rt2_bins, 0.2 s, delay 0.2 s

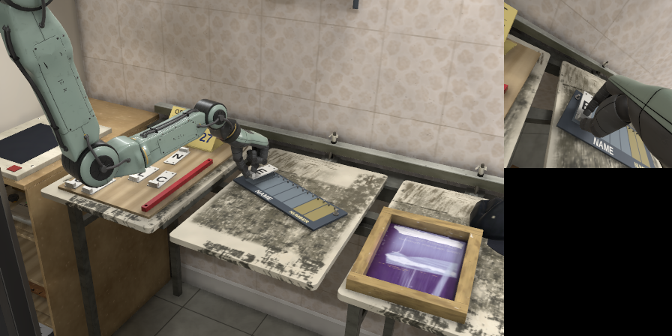R 529 324 50, 9 5 -99, 88 47 10, 0, tips 19 44 149, 21 70 151, 8 54 77, -14 51 68. Base. Camera 294 -1087 800, 15 87 -46, 99 -16 1

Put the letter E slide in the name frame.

0 128 128 125 130 128 122 255 129 127 128 128 128 128 128 128 128 128 129 128 128 128 128
